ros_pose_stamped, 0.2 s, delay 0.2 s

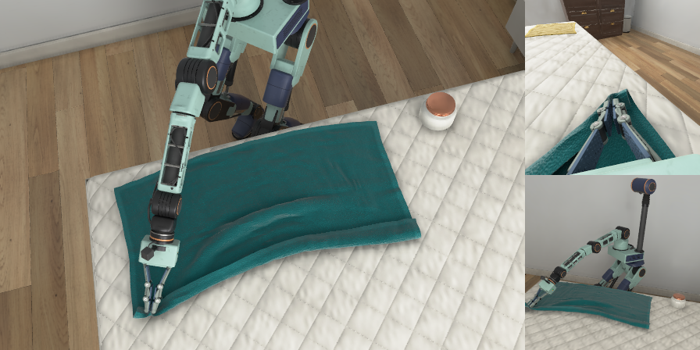R 908 250 658, 78 22 -58, 41 -89 21, 4. Camera 1014 790 2039, -37 -31 -88, -52 85 -8
pose: {position: {x: 0.9078, y: 0.2497, z: 0.6578}, orientation: {x: -0.857, y: -0.237, z: -0.457, w: 0.001}}
gripper: {position: 0.0042}

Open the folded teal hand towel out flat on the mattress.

pose: {position: {x: 0.9077, y: 0.2495, z: 0.6587}, orientation: {x: -0.858, y: -0.237, z: -0.455, w: 0.002}}
gripper: {position: 0.0364}
